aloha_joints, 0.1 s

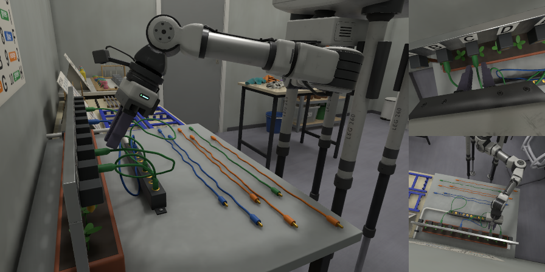R joints -61 96 82 85 -83 -71 -26, 895 176 188, 50 -1 -86, -1 -100 0, 21. Torso joints 601. Base. Camera 950 688 370, -42 -84 -33, -90 44 3
[-1.061, 1.677, 1.431, 1.481, -1.444, -1.238, -0.450, 0.19, 0.601, 0.000, 0.000, 0.000]

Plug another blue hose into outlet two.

[-1.131, 1.710, 1.382, 1.629, -1.494, -1.272, -0.464, 0.24, 0.601, 0.000, 0.000, 0.000]
